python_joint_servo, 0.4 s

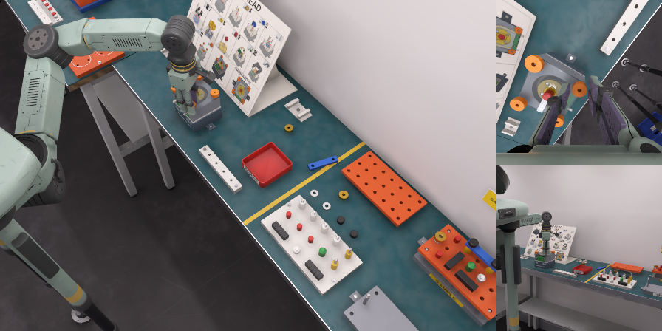R joints -43 105 74 106 71 101 9, 668 -104 120, 0 0 -100, -97 -23 0, 32. Torso joints 568. Base. Camera 44 -779 1144, 44 34 -83, 58 -81 -3
arm.servo_j([-0.743, 1.831, 1.293, 1.856, 1.238, 1.755, 0.161])
arm.gripper.move(0.032)
torso.move(0.568)
base.move(0.000, 0.000, 0.000)

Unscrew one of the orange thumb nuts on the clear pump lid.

arm.servo_j([-0.742, 1.824, 1.289, 1.857, 1.243, 1.760, 1.028])
